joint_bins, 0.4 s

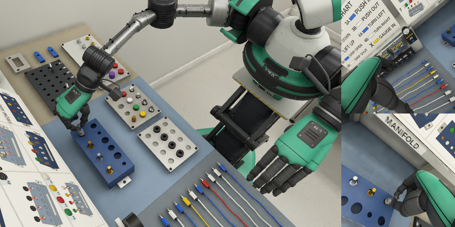R joints 95 40 -85 65 70 -60 29, 704 -258 105, 0 0 -100, 100 1 0, 0, tips 16 36 124, 16 57 125, 6 44 66, -10 41 58, -22 41 53. L joints 104 55 -61 116 76 -100 55, 475 181 296, 0 0 -100, -100 0 0, 96, tips 15 12 123, 21 -106 124, 4 -106 125, -13 -107 122, -28 -104 102. Torso joints 236. Base. Camera 815 157 727, -47 -37 -80, -74 66 13

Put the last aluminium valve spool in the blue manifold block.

126 131 127 134 123 132 133 0 128 128 128 128 128 128 128 128 128 128 128 128 128 128 128 128 128 128 128 128 128 128 255 128 128 128 128 128 128 128 128 128 128 128 128 128 128 128 128 128 128 128
